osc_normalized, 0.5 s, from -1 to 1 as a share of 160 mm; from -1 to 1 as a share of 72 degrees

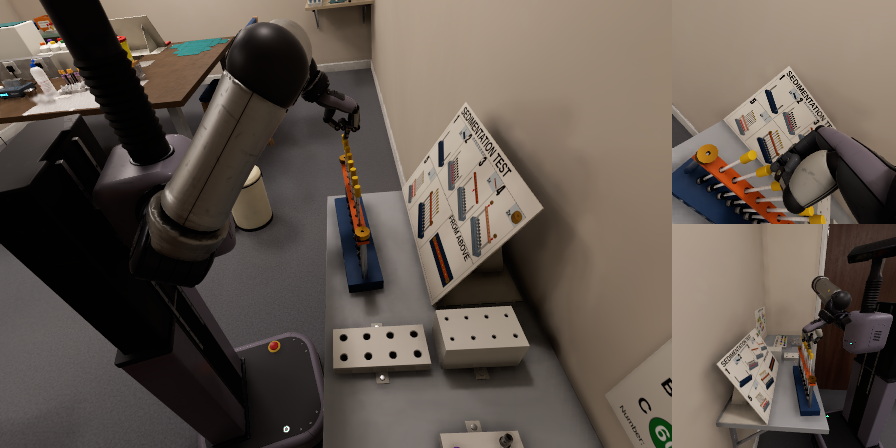R 410 122 1074, 0 0 -100, 97 -26 0, 0, tips 18 37 67, 15 40 105, 5 37 63, -8 34 56. Base. Camera 235 -548 1437, 14 73 -67, 96 -27 -9

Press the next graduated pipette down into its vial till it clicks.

[0.001, -0.003, -0.106, 0.000, 0.000, 0.000, 1.00, 0.000, 0.000, 0.000, 0.002, -0.003, -0.006, 0.000, 0.000, 0.000, 0.000, 0.000, 0.000, 0.000, 0.000, 0.000]
